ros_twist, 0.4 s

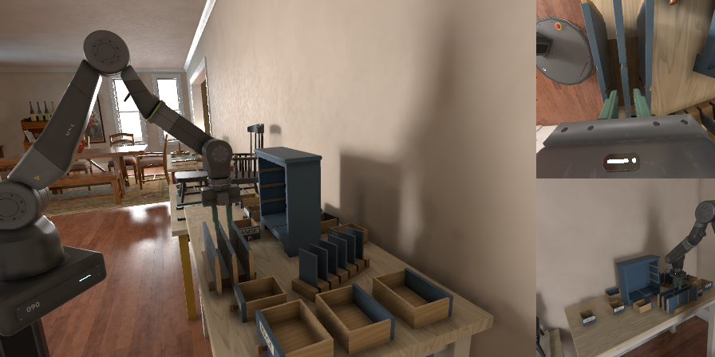R 462 307 928, 0 0 -100, 76 64 0, 28. Base. Camera 911 -414 1252, -37 90 -21, 93 37 -4

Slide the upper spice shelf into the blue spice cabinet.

twist: {linear: {x: 0.000, y: 0.001, z: -0.017}, angular: {x: 0.00, y: 0.00, z: 0.00}}
gripper: {position: 0.028}
cmd_vel: {linear: {x: 0.000, y: 0.000}, angular: {z: 0.000}}
